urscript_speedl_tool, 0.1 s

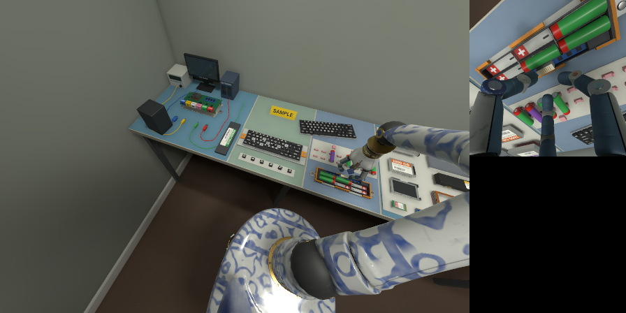R 486 633 324, 7 100 2, -14 -1 99, 33, tips 0 -24 147, 21 12 147, -21 12 147. Camera 690, 0 85 53, 100 0 0

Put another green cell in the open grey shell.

speedl(in_tool([-0.113, 0.111, 0.008, 0.43, -0.17, -1.90]), a=5)
rq_move(194)
set_thumb([0.000, 0.000, 0.000])
set_index([0.000, 0.000, 0.000])
set_middle([0.000, 0.000, 0.000])
